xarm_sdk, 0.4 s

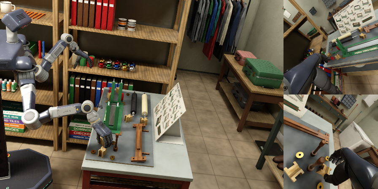R 466 -611 96, 0 0 -100, 68 -74 0, 44, tips 15 17 125, 21 76 125, 4 76 125, -12 77 122, -28 79 109. L 484 15 300, 0 0 -100, -100 0 0, 96, tips 15 12 123, 21 -106 124, 4 -106 125, -13 -107 122, -28 -104 102. Base. Camera 11 -1828 1114, 42 78 -46, 90 -40 14
right.set_servo_cartesian([466.4, -610.7, 96.4, 179.9, 0.3, 42.6])
right.set_gripper_position(390)
right.move_thumb(14.7, 17.1, 124.7)
right.move_index(21.2, 76.1, 125.3)
right.move_middle(3.8, 76.3, 125.5)
right.move_ring(-12.2, 76.7, 121.8)
right.move_little(-27.5, 78.7, 109.3)
left.set_servo_cartesian([483.5, 15.0, 300.3, 179.9, 0.1, -90.0])
left.set_gripper_position(850)
left.move_thumb(15.1, 12.0, 123.1)
left.move_index(21.1, -105.7, 124.2)
left.move_middle(4.0, -106.2, 125.3)
left.move_ring(-12.5, -106.9, 121.5)
left.move_little(-28.1, -104.4, 102.2)
base.move(0.0, 0.0, 0.0)

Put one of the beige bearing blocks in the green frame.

right.set_servo_cartesian([468.3, -610.3, 88.4, 179.9, 0.2, 42.6])
right.set_gripper_position(391)
right.move_thumb(14.7, 16.9, 124.8)
right.move_ring(-12.2, 76.5, 121.8)
left.set_servo_cartesian([483.5, 14.6, 300.4, 179.9, 0.1, -90.0])
